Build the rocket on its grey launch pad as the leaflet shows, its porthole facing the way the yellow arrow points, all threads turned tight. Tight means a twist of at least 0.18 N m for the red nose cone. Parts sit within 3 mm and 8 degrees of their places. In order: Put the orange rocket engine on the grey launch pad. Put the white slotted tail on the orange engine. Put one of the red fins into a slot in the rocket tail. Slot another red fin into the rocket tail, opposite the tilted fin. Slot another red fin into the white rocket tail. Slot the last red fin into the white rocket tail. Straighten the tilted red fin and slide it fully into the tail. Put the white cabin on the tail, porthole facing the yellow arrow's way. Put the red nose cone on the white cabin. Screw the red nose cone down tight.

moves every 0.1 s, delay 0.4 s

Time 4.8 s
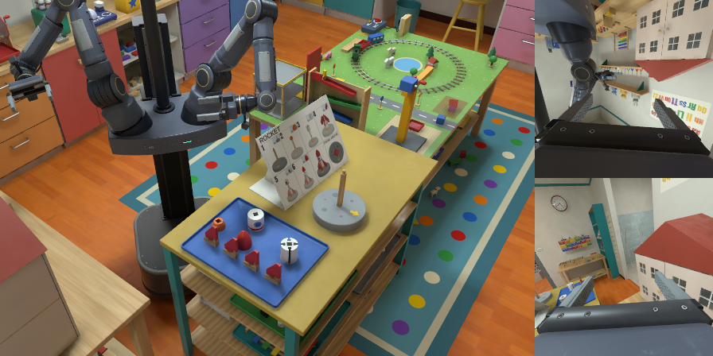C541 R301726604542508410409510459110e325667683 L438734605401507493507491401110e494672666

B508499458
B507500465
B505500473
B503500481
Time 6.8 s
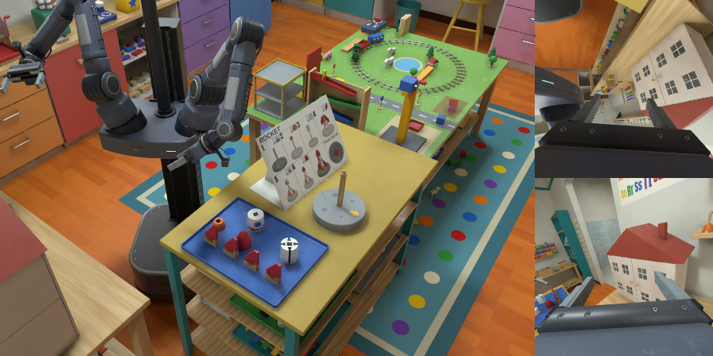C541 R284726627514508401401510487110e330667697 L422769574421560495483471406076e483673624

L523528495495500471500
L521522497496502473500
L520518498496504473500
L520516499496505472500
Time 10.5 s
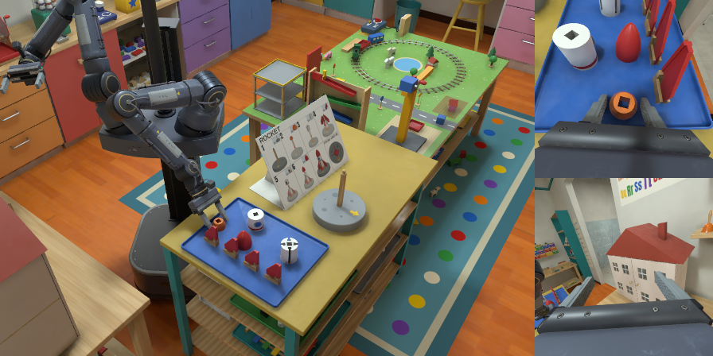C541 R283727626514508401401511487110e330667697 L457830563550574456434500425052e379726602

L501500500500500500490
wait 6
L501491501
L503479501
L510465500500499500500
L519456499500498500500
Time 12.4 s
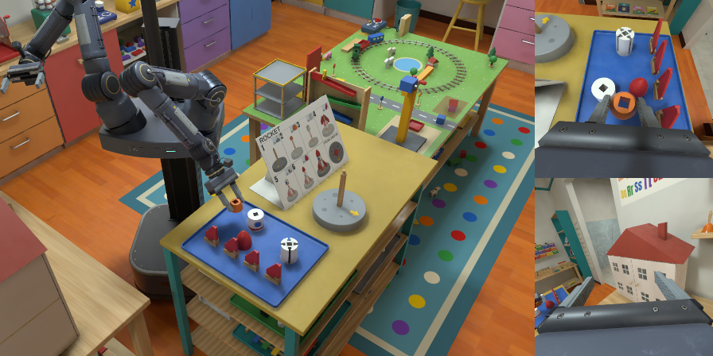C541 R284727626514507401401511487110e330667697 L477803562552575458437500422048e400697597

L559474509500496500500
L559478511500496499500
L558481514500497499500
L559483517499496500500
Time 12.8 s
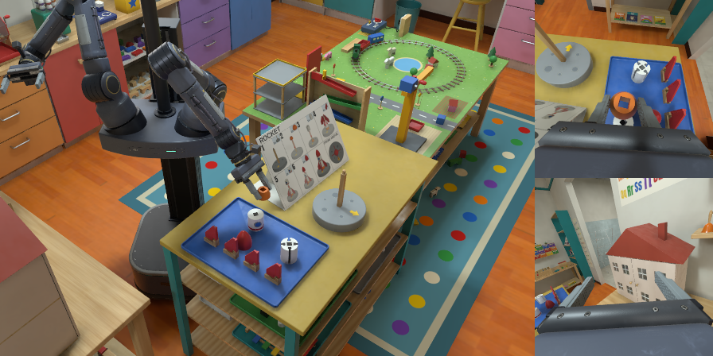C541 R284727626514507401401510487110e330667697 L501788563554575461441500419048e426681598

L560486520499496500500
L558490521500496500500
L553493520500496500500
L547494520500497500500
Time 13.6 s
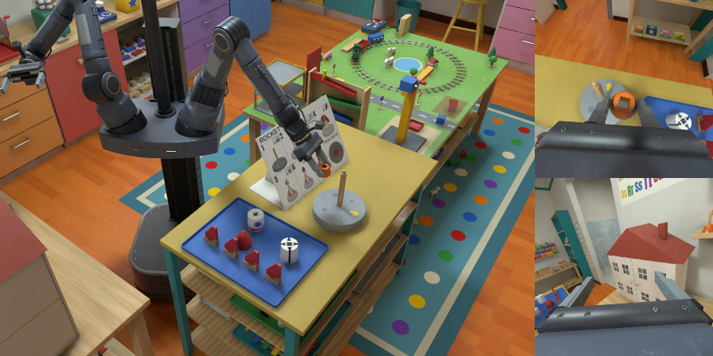C541 R284726627514507401401510487110e330667697 L552774576558575467451500413048e473671618

L505510502
hold
hold
hold
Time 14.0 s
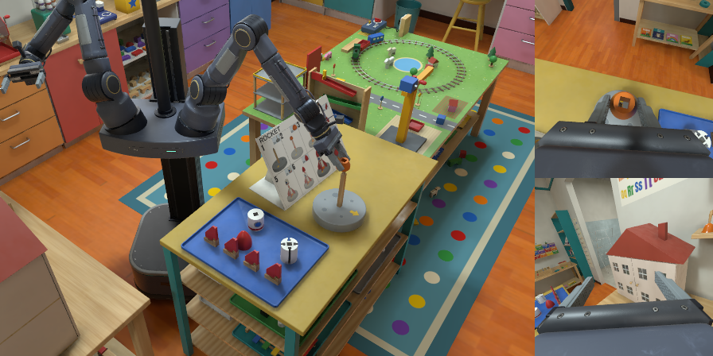C541 R284726627514507401401510487110e330667697 L568774583559575470454500411048e486673627

hold
hold
hold
hold
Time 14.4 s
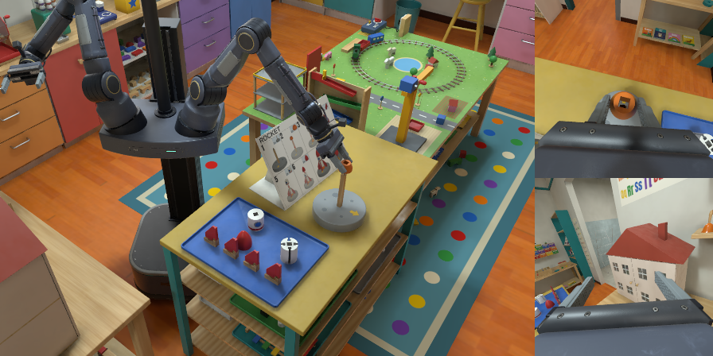C541 R284726627514508401401510487110e330667697 L569777583559575470455500411048e488675625

hold
hold
hold
L499499500
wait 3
L499505501
L498510501
L499511501
L500511500
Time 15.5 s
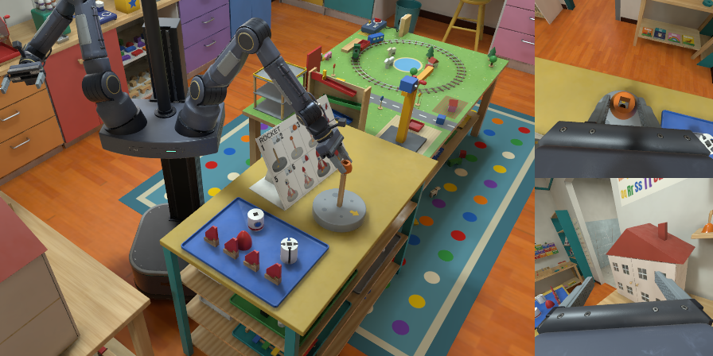C541 R284726627514508401401510487110e330667697 L569777583559575470455500411048e488675625

L500509501
L499507500
L499504500
hold
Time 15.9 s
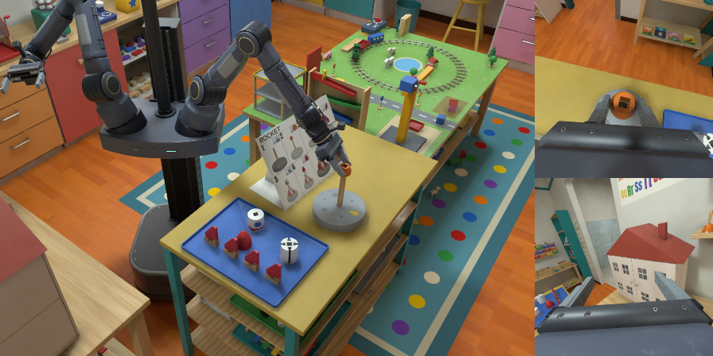C541 R284726627514508401401510487110e330667697 L569781583559575470454500411048e488677623

hold
hold
L500507500e498506487
L499517500e500512479
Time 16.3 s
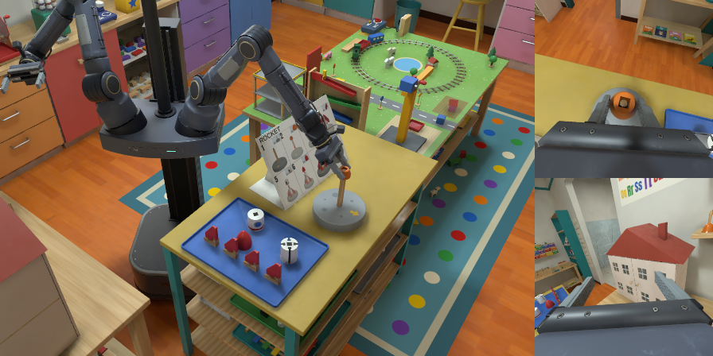C541 R284726627514508401401510487110e330667697 L569784583559575470455500411048e489679620

L499528500e504520475
L499536500e507527472
L500540500500500499500e508532471
L500540500e508534472
L499539501e508534476
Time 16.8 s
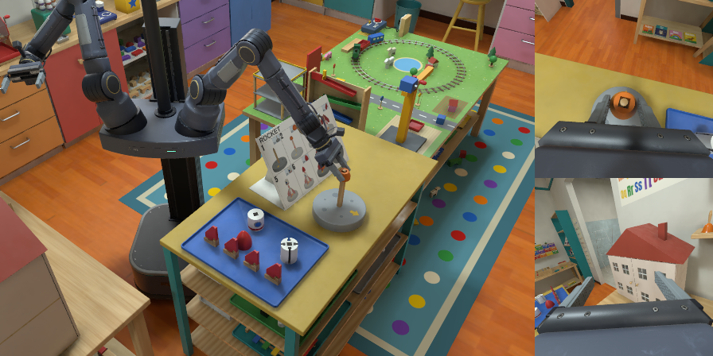C541 R284726627514508401401510487110e330667697 L569787583559575470455500411048e489681615

L499537500e507533479
L499531500e505529484
L499524500e504523489
L499516500e503516493
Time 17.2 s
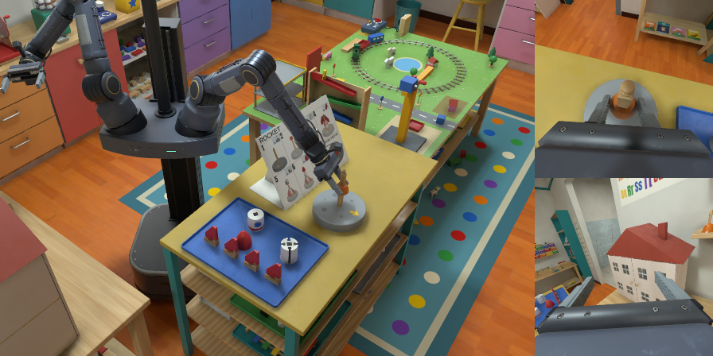C541 R284726627514508401401510487110e330667696 L569804583560574470455500411048e492694603

L499510500500500500517e502510496
L499504500e501505498
Le500501499
hold
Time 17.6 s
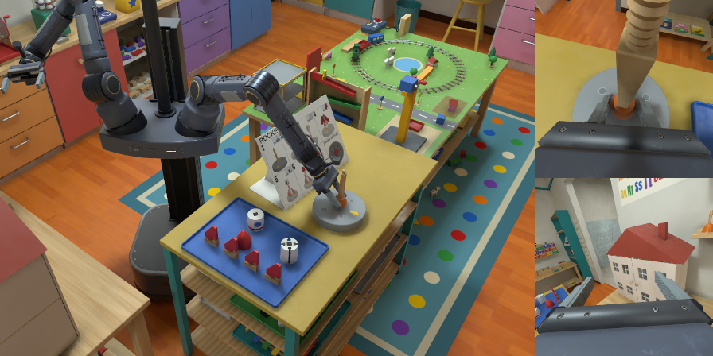C541 R284726626514508401401510487110e330667696 L569819583560574470455500411048e495707596

hold
L500499501
hold
hold
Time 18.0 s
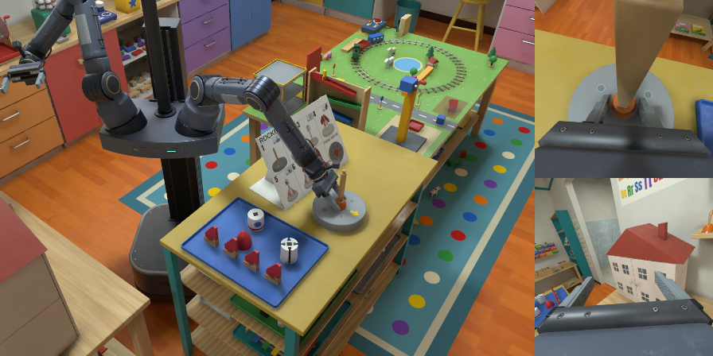C541 R284726626514508401401510487110e330667697 L569821583560574470455500411060e495710594

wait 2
L495492502
L491483505
L486471508
L482462510
L480459508
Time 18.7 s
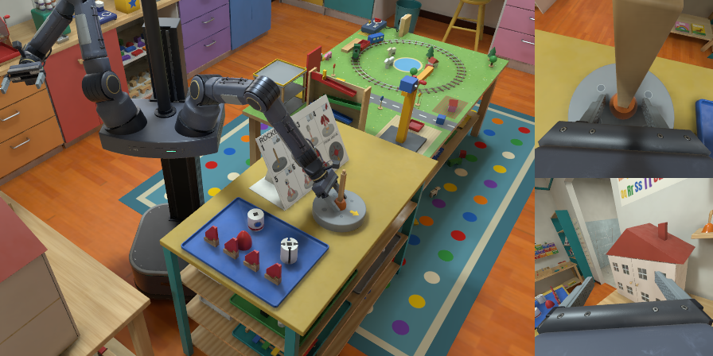C541 R284726626514508401401510487110e330667697 L569821583560574470455500411065e495710594

L481463504500501501503
L479476493500504501500
L478490479501506501506
L473501464501509502500e484498491
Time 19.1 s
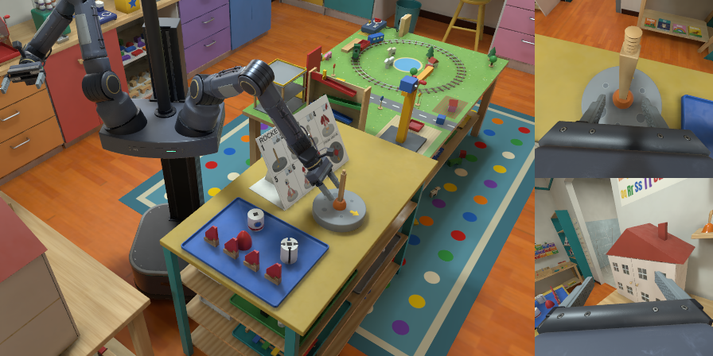C541 R284726626514508401401510487110e330667697 L562808586560574470455500411065e490698598

L469508453502512503506e486503487
L467510450502514503500e488505487
L466509448502514503500
L466510449502514503500
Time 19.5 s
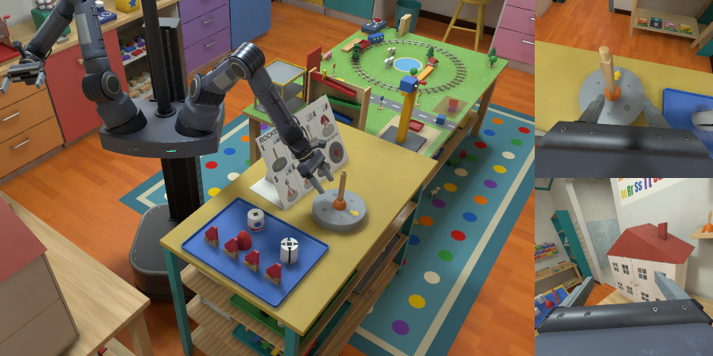C541 R284726627514508401401510487110e330667697 L552799580556575466449500414071e483686603

L466510449502514502500
L466509451502514502500
L469508456502512502500
L476507464502510502500
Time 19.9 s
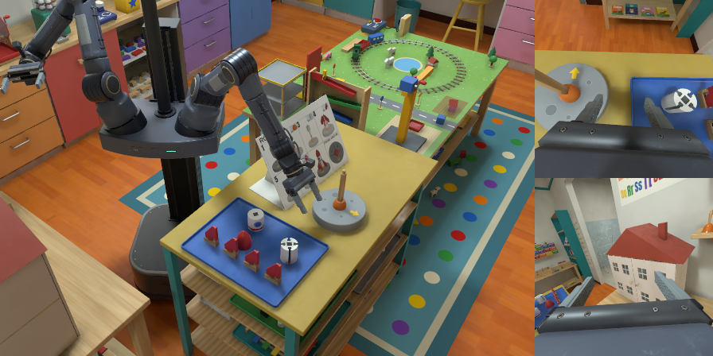C541 R284726626514508401401510487110e330667696 L538803558545579459432500426074e477688598

L480505471502508502500
L487503480501506501500
L491502487500504500500
L495501495
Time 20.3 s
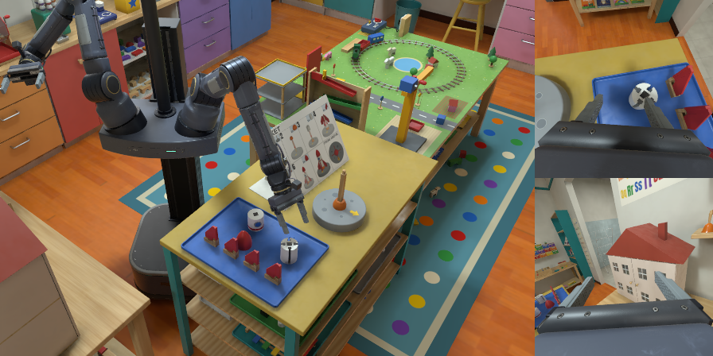C541 R284726626514508401401510487110e330667696 L524808537534582454419500441074e476692593

L498499499
hold
hold
hold
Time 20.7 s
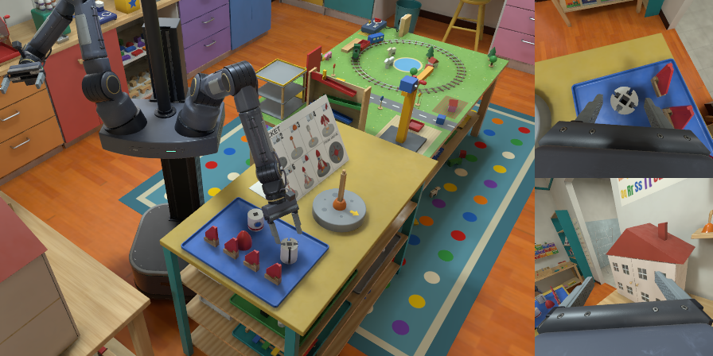C541 R284726626514508401401510487110e330667696 L518810529530583452415500448074e477695592

hold
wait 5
L501505500
L502512499
L503517498
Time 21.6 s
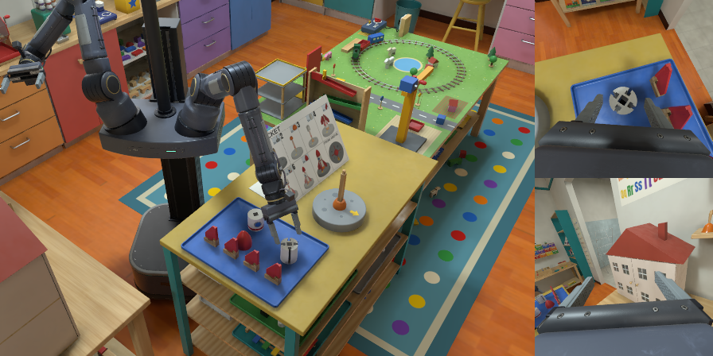C541 R284726626514508401401510487110e330667696 L518809529530583452415500448074e477695592

L502518498500500501460
L501514498500500501460
L501510499500500500460
L500505500500500500460
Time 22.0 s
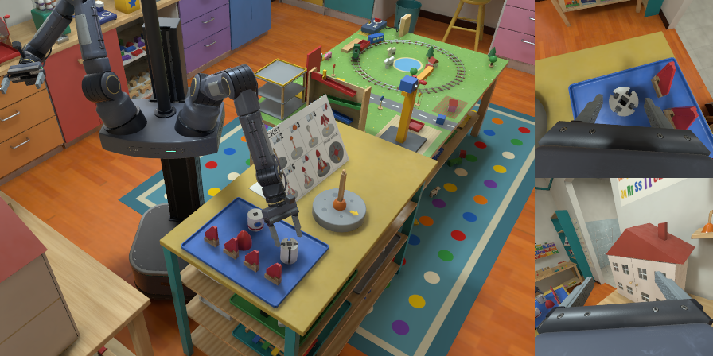C541 R284726626514508401401510487110e330667696 L519813529530583452415500448074e477697590

L500502501500499500490
L500502501500500500490
L500502501500500500490
hold
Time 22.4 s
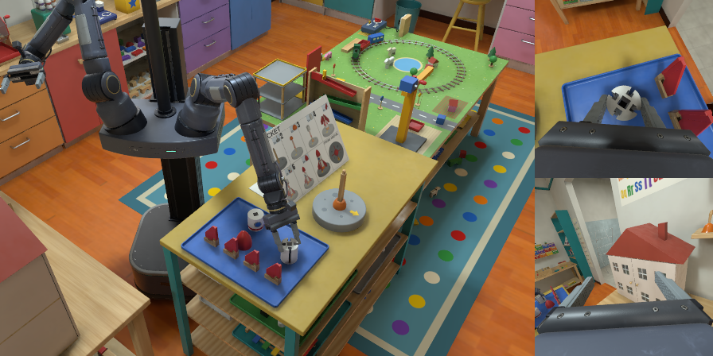C541 R284726626514508401401510487110e330667696 L519819528529583452415500448057e479702587

hold
hold
hold
L500493501
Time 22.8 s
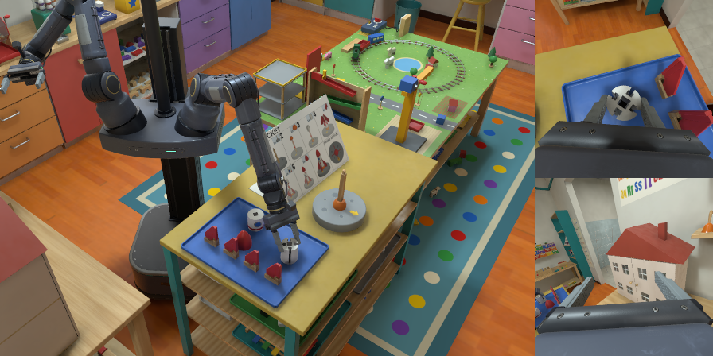C541 R284726626514508401401510487110e330667697 L520819528529583452415500447057e478703587

L502483503500499500500
L510470511500495500500
L518463522500491500500
L526460531500487500500
L531462536500484500500
L533463537500482500500
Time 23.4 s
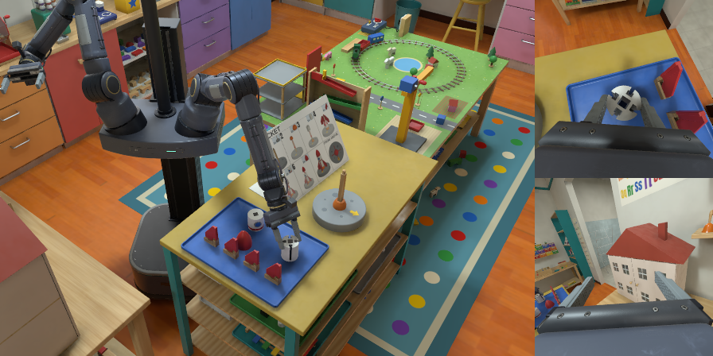C541 R284726626514508401401510487110e330667696 L520814528530583453416500446057e478700589

L532463537500482500500
L533462538500483500500
L533462539500483500500e502480529
L533462539500482500500e501483528
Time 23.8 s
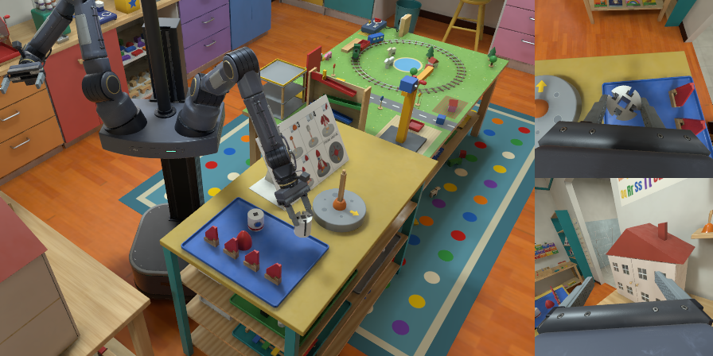C541 R284726626514508401401510487110e330667696 L533797542539583460429500429057e479687599

L532463538500483500500e500486525
L532463538500483499500e500487523
L531464536500483499500e500490519
L528468533500485500500
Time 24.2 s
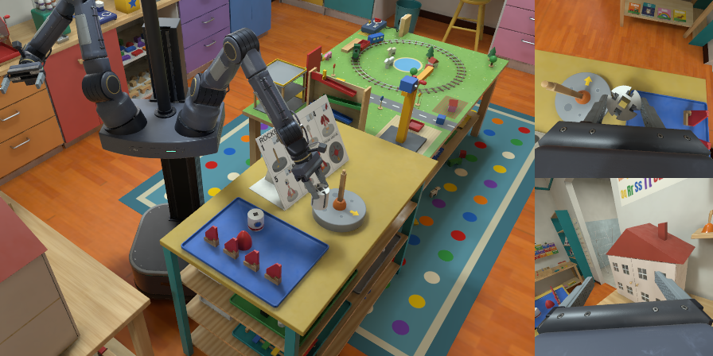C541 R284726626514508401401510487110e330667697 L547781559548583472451499413057e479677612

L522477527500488500500
L518489522500490499500
L513503515501493500500
L508510509500496500500
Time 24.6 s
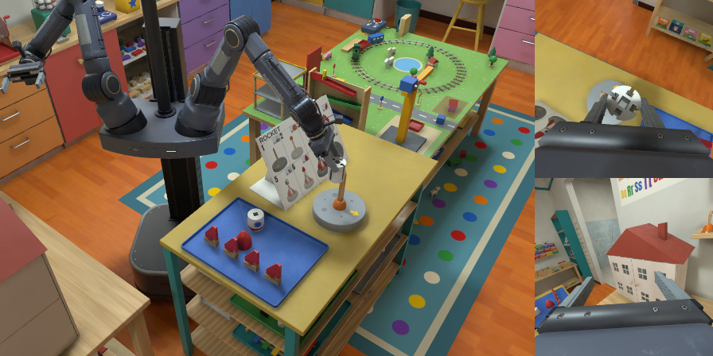C541 R284726627514508401401510487110e330667696 L561765575554583485475499403057e479671622

L502511503
L499507501
hold
hold
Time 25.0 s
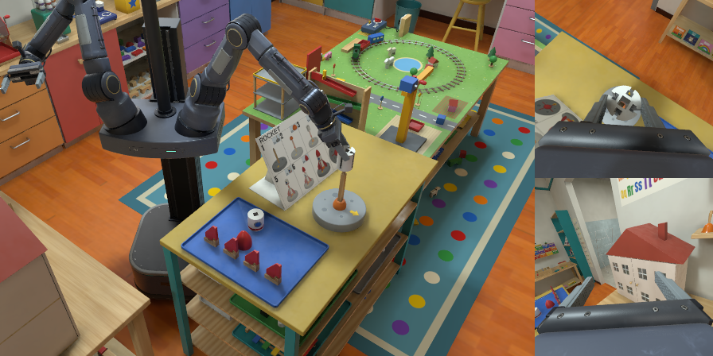C541 R284726627514508401401510487110e330667696 L568762584555583493488500401057e480671624

hold
hold
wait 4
L500499500
hold
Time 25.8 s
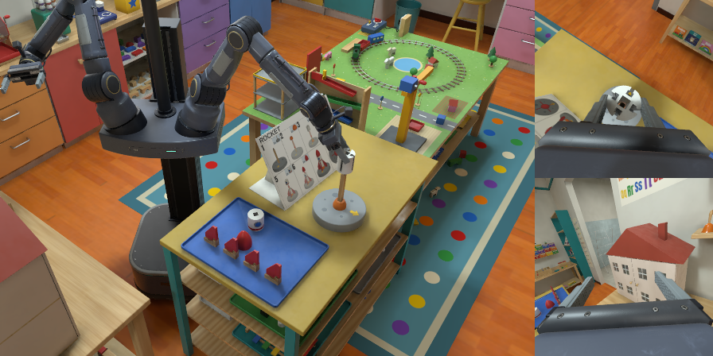C541 R284726627514508401401510487110e330667696 L568765584556583493488499401057e481672622

hold
L499499500
hold
L499500500
L499505501
L499510501501500500500
L500512501
L500511500
L499510501
L499507501
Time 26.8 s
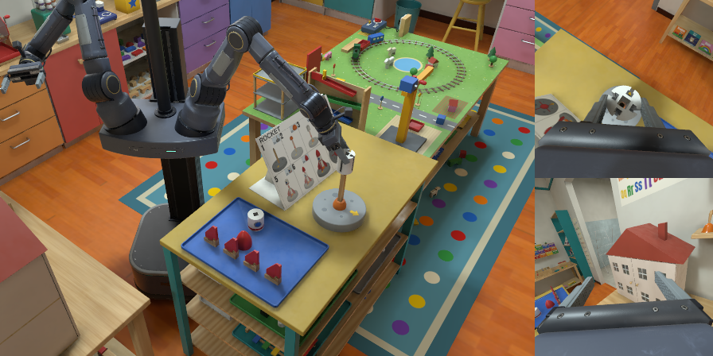C541 R284726627514508401401510487110e330667696 L568766584556583493488499401057e481673622

L500503501
hold
hold
hold
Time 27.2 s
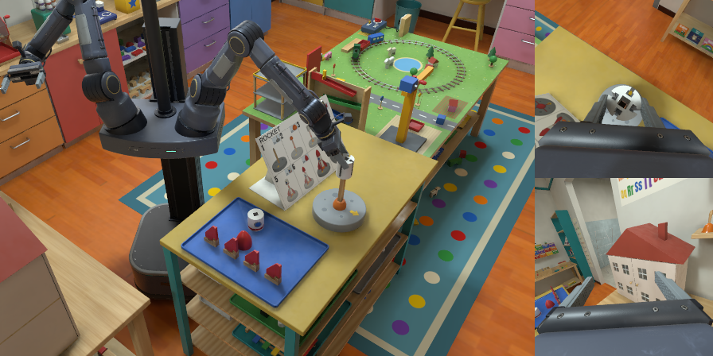C541 R284726626514508401401510487110e330667696 L568771584556583494488500401057e482675619

L499508500
L499518500
L500529500
L500536500
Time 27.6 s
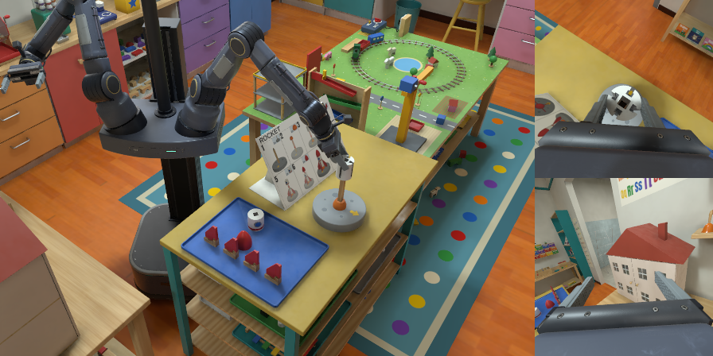C541 R284726626514508401401510487110e330667696 L568772584556583494488500401057e482675618

L499539501
L499539501
L499533501
L500524500
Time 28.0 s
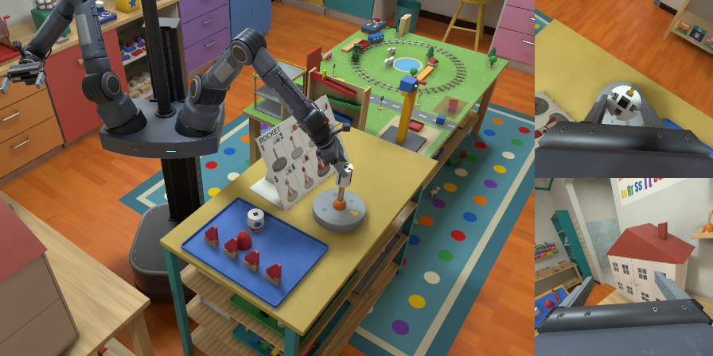C541 R284726627514508401401510487110e330667696 L568782584555583494488500401057e484679614

L499517500
L499510500500500500516
L499505500
hold
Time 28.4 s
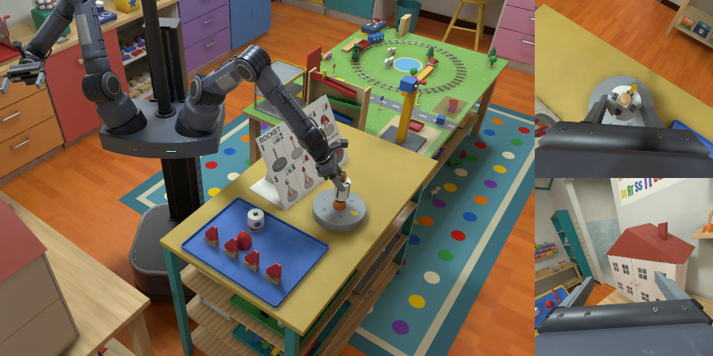C541 R284726626514508401401510487110e330667696 L568798584556583494488500401057e487688604

hold
hold
L500499501
hold
